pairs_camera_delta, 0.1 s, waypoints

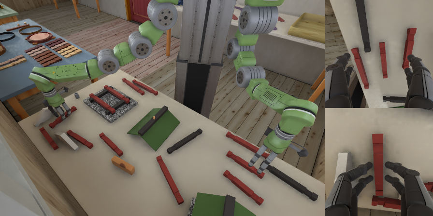R -552 36 1003, 0 72 70, 88 34 -34, 28, tips 18 -21 147, 18 22 147, -18 22 147, -18 -22 147. L 413 195 727, -1 71 70, -78 44 -45, 126, tips 18 74 147, 18 -74 147, -18 -74 147, -18 74 147. Base. Camera 756, 0 -72 -70

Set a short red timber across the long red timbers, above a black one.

R: position x=+1 y=+6 z=+8 rotation rx=+0.0 ry=-0.4 rz=+0.0 grip=-24 thumb thumb_x=+0 thumb_y=+7 thumb_z=+0 index index_x=+0 index_y=-8 index_z=+0 middle middle_x=+0 middle_y=-8 middle_z=+0 ring ring_x=+0 ring_y=+6 ring_z=+0 | L: position x=+2 y=-1 z=+1 rotation rx=+0.0 ry=-0.1 rz=+0.0 | base forward=+0 left=+0 turn_left=+0.0
